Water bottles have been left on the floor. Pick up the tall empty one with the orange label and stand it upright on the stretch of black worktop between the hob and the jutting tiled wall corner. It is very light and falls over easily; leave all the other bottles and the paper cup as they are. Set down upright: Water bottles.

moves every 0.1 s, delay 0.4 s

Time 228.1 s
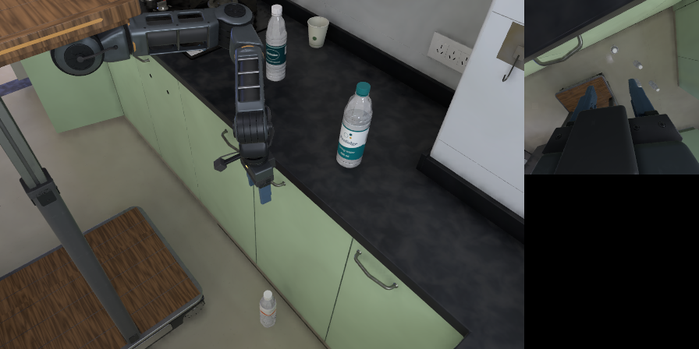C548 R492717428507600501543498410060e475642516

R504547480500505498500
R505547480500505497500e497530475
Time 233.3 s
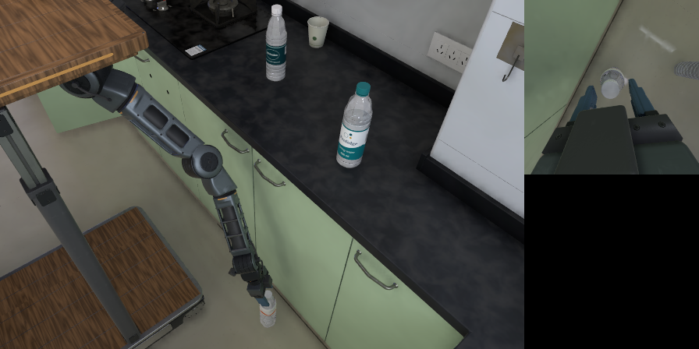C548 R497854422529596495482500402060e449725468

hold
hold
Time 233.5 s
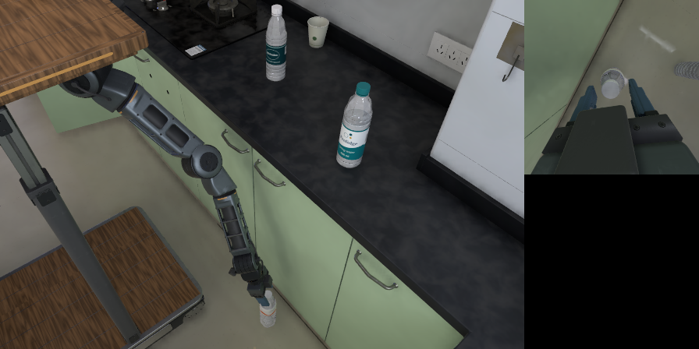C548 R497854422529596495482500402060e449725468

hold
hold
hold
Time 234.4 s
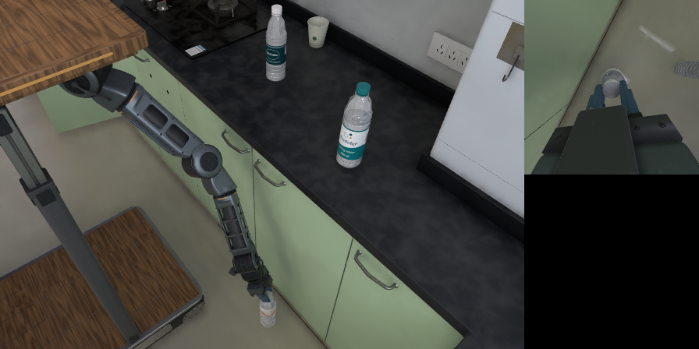C548 R497854422529596494481500402031e449725468

R506464466
R508464460
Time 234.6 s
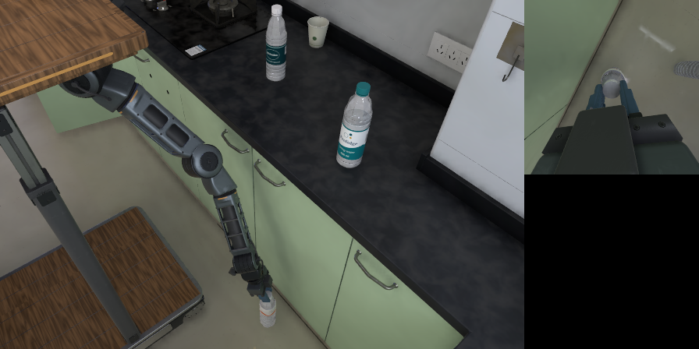C548 R497853422529596494481500402030e450724469

R509465458
R508465457
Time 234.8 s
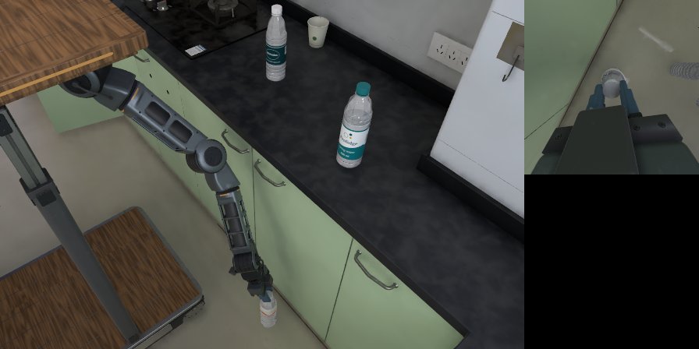C548 R497848419529596494481500402030e453721471

R508465457
R508465456
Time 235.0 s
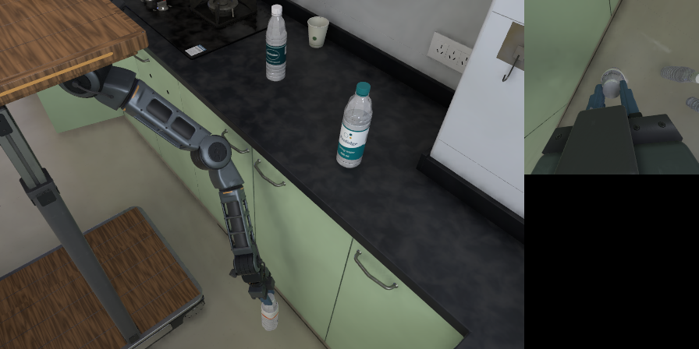C548 R499840412529596495481500402030e457717469

R508466457
R508466457
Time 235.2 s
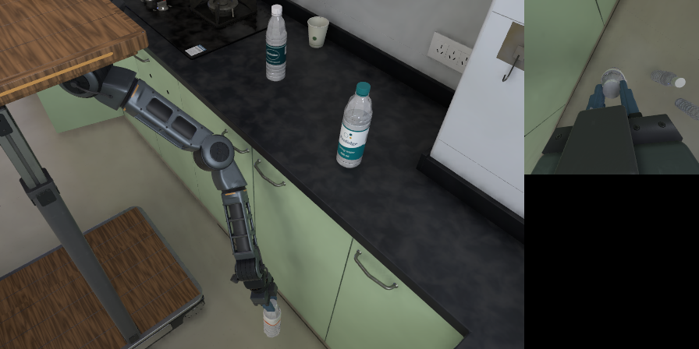C548 R501833403529596495481500402030e459713464

R508467459
R507471464
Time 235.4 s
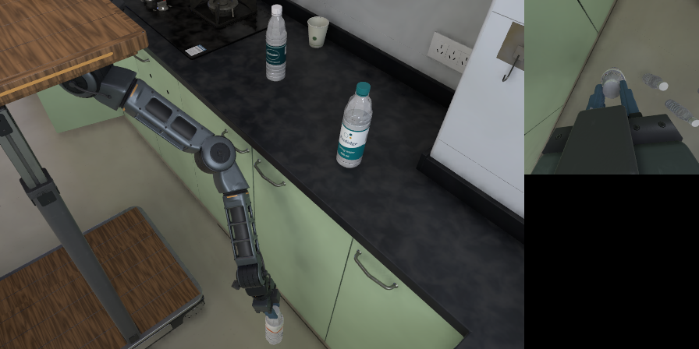C548 R503826394529596495481500402030e461709459

R504478474499499499500
R502488488
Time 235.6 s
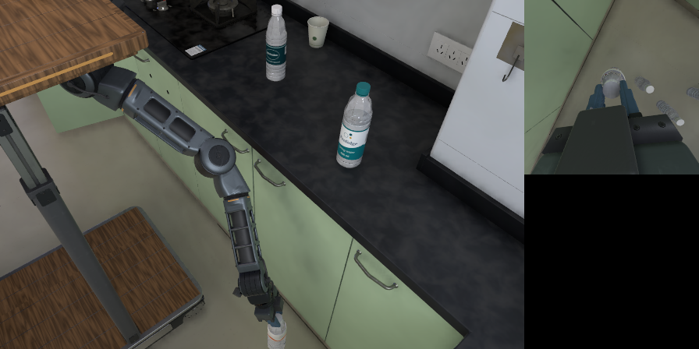C548 R504819384529596495481500402030e461705452

hold
hold
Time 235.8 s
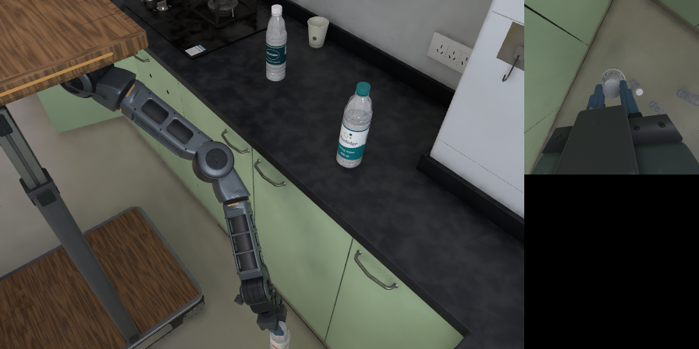C548 R507812375529596495481500402030e461702445

hold
hold
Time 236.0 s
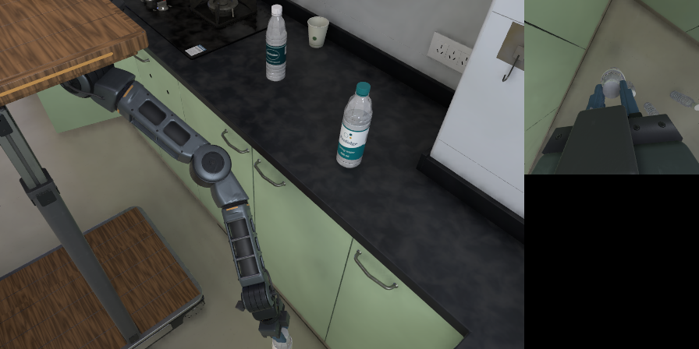C548 R508807369529596495482500402030e460700440

hold
hold
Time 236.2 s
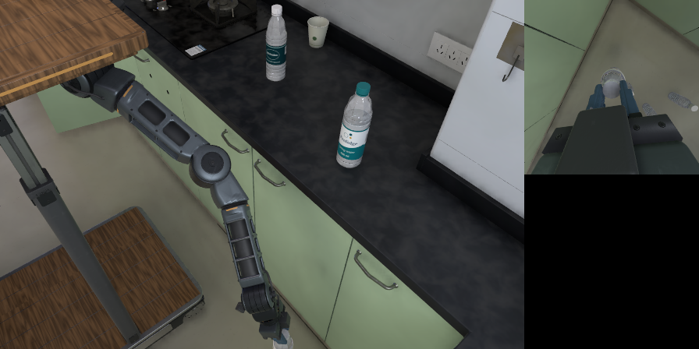C548 R508807368529595494482500402030e460700439

R500499501
hold
R499498501
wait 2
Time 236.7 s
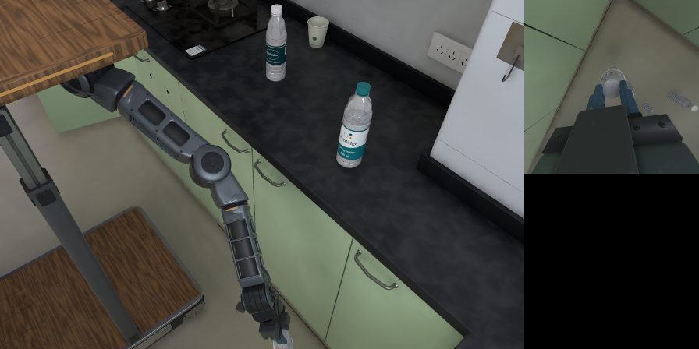C548 R508807368529595494482500402030e460700439

hold
R499488502
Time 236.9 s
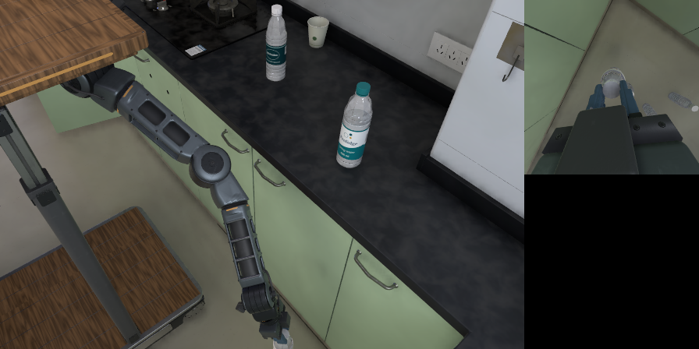C548 R508807369529595494482500402030e460700439

R498477505
R497467509500499501500
R496460512
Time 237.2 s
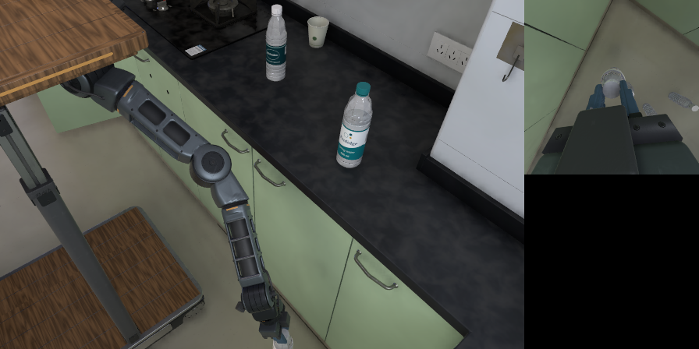C548 R508807369529595494482500402030e460700440

R496453513501498500500
R496448514e520472529
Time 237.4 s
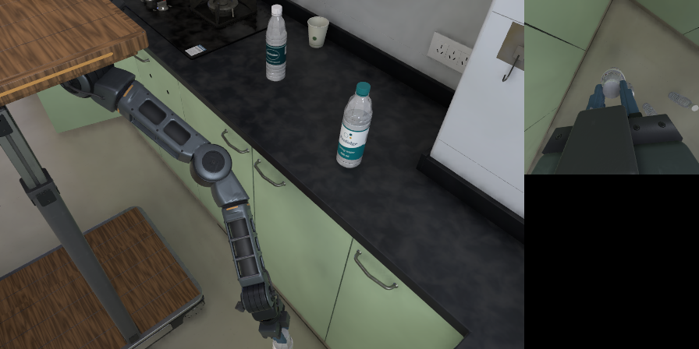C548 R508805369530595494482500402030e461699441

R496447514500498500500e518472529
R496447514500498500500
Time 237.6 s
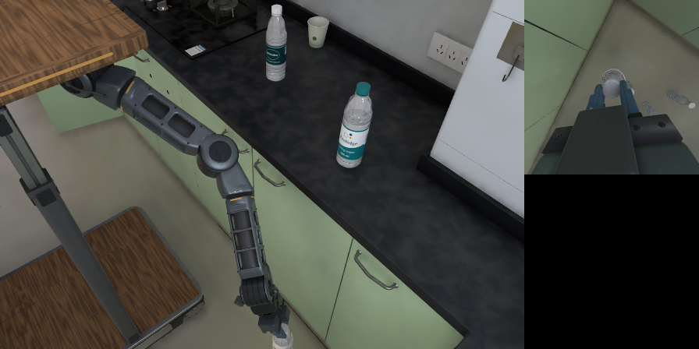C548 R507799371529595494483500402030e466694446

R495447513500498501500
R495446513500498501500
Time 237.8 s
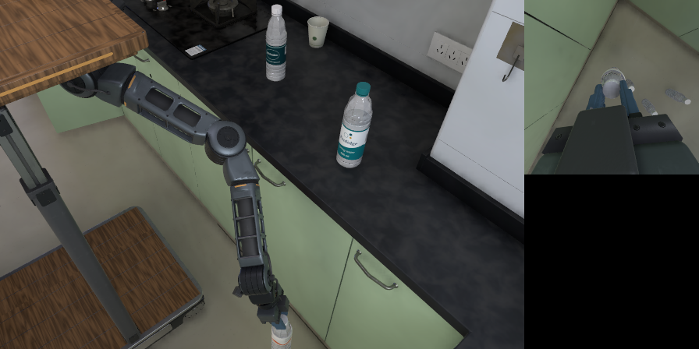C548 R506789374529595495484500401030e471688452

R495446513500498500500
R495446512501498500500
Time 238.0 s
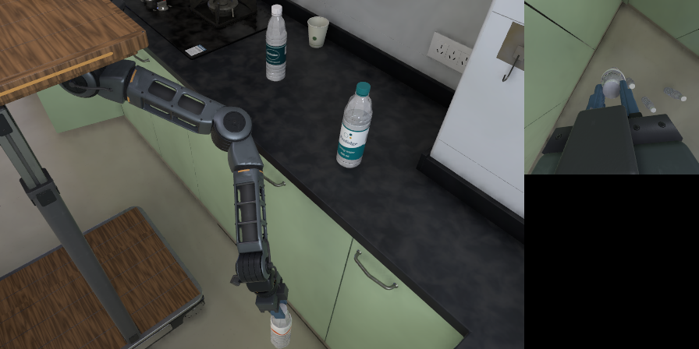C548 R506778377530595495485500401030e475682459

R496446512501498501500
R496446512500498501500
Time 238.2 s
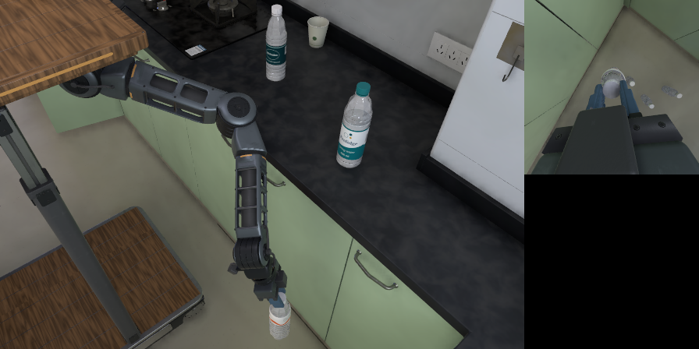C548 R505766380530595496486500401030e478675465

R496446512500498500500e503470516
R495446511500498500500e502473516
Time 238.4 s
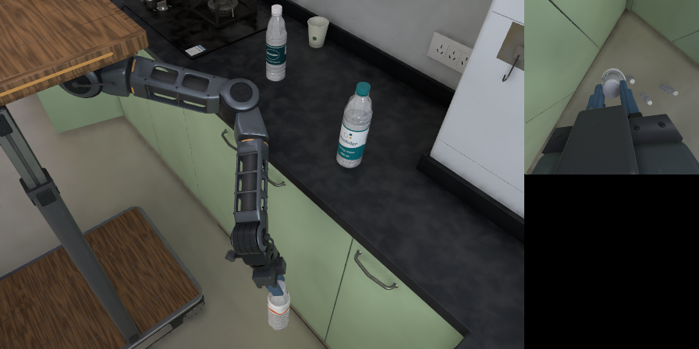C548 R504755383530595496488499401030e480668469

R495445511500498501500
R496444510500498500500
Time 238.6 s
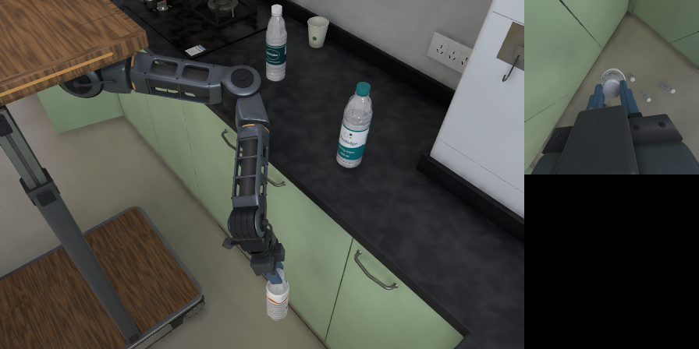C548 R503744386530595497489500401030e482660473

R496447510500498500500
R496445510500498500500
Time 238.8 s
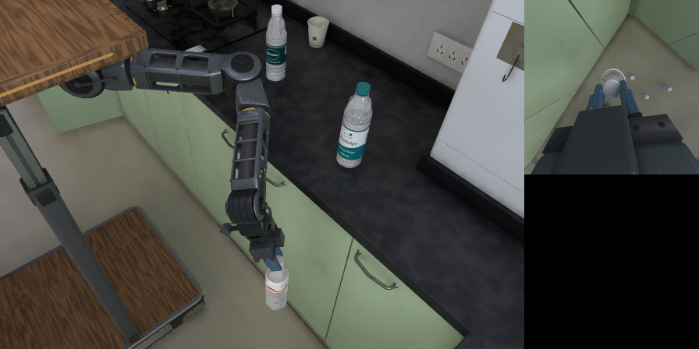C548 R503732388530595497491500400030e482654477

R496446511501498500500
R495446510501498500500
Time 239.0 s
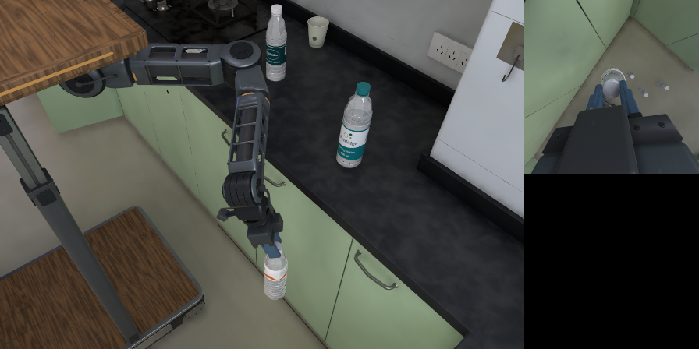C548 R502720391530595497492500400030e482647481

R495446509500498501500
R496446510500498500500
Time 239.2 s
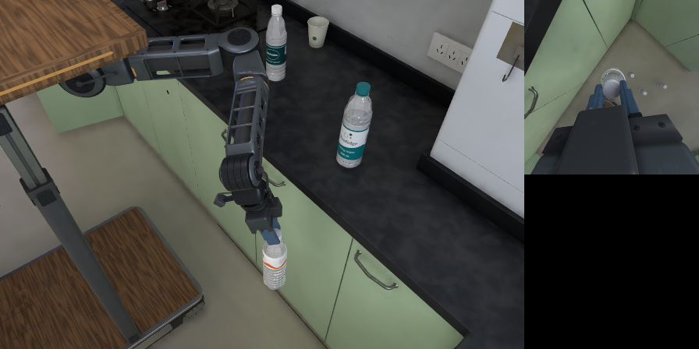C548 R501709393530595498493499400030e482640483

R497447511500498500500
R497447513500498500500
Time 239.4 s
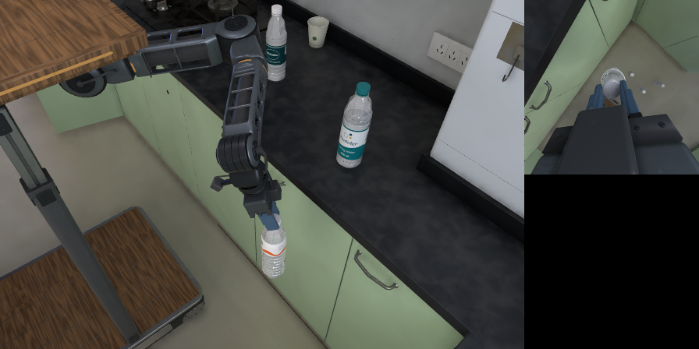C548 R500698396530595498495500400030e481633486

R498448517500498500500e490477513
R499450521500498500500e489479518
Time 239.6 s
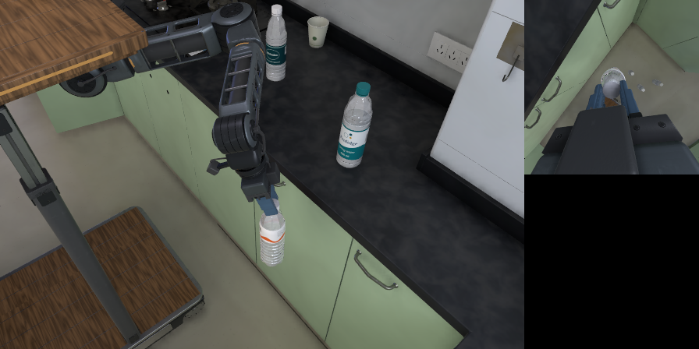C548 R500686398530596499496500400030e479627488

R501454527500498500500e488481522
R503458533500498500500
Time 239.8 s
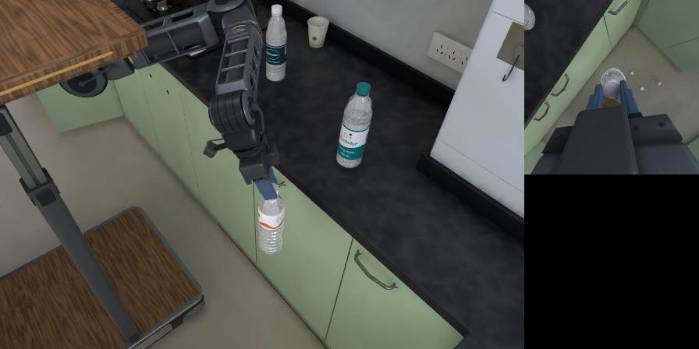C548 R499675400530595499498500400030e477620490

R505465539501498500500
R506471544501498500500
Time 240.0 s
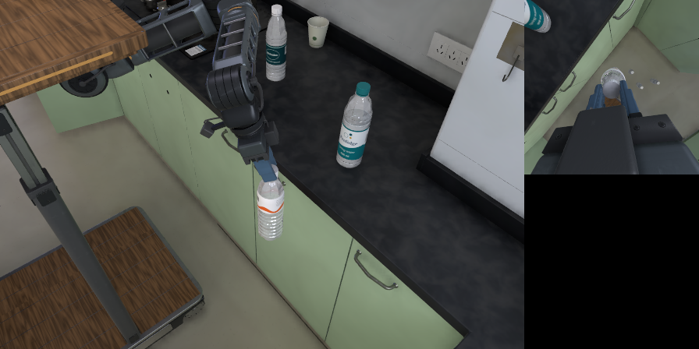C548 R499664404530595500499500400030e475615493

R508478548500498500500
R509485550500498500500
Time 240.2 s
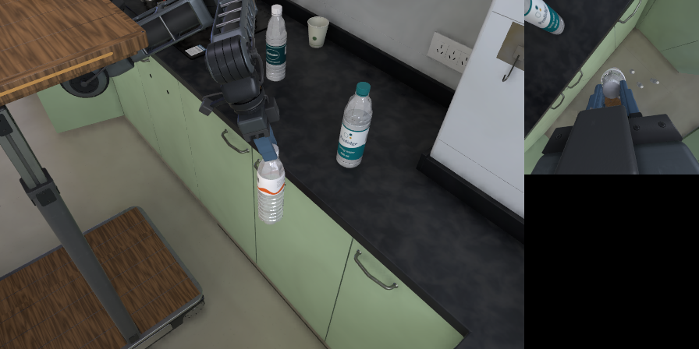C548 R499654410530595500501499400030e472610498

R511492551501498500500
R511496551501498500500
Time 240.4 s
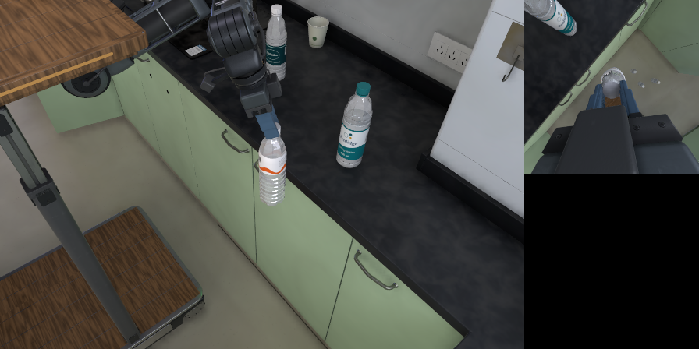C548 R501646418530595500502500400030e469607504

R512499552500498500500
R512500552500498500500
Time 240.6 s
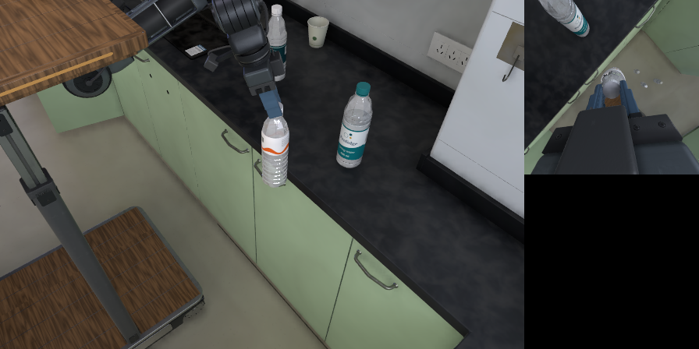C548 R502641429530595501503500400030e466606513

R512501552500498500500
R511501551501498500500
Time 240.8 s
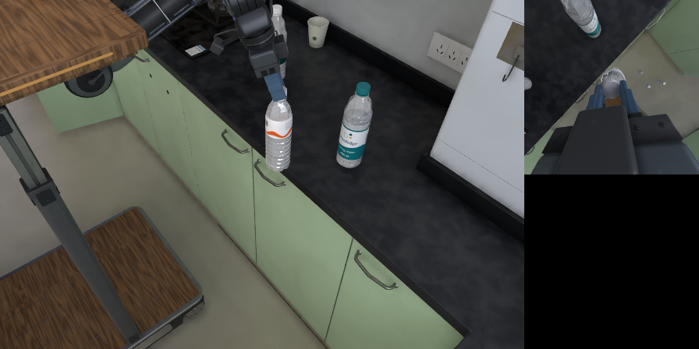C548 R505640440530595501505500400030e462607521

R511501551501498500500e483514529
R511502550500498500500
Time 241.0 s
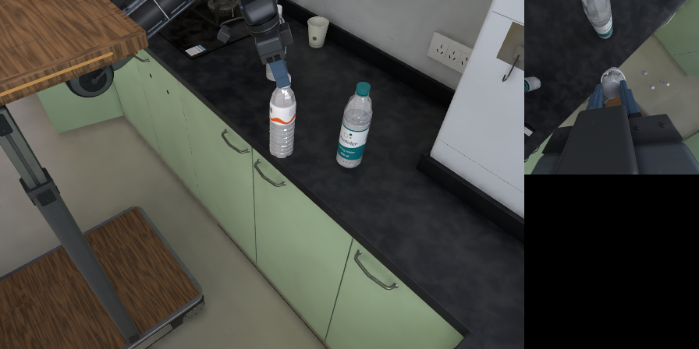C548 R508640451530595502506500400030e459609530

R511505547500498500500
R509509541
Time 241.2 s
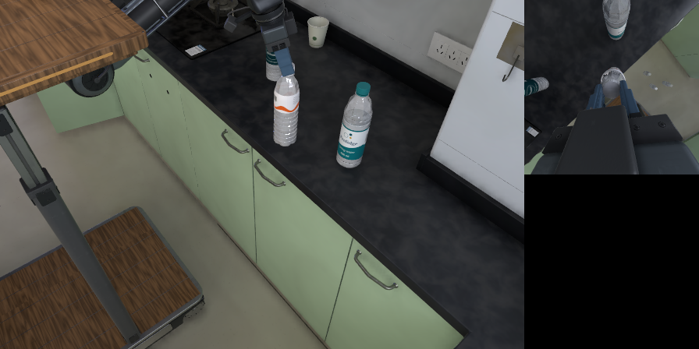C548 R510640463530596502508499400030e454611537

R507515531
R505519521
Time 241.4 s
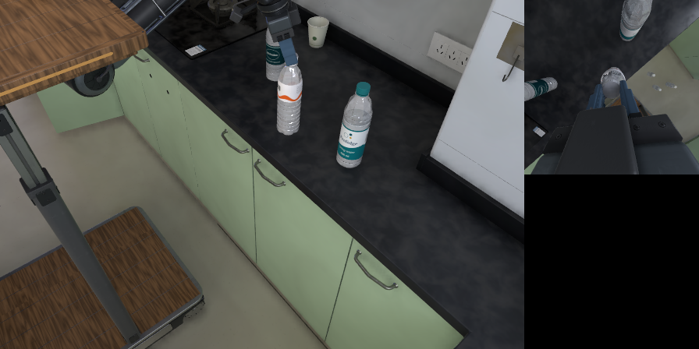C548 R513641474529596503509500400030e451614544

R502517511
R500513504
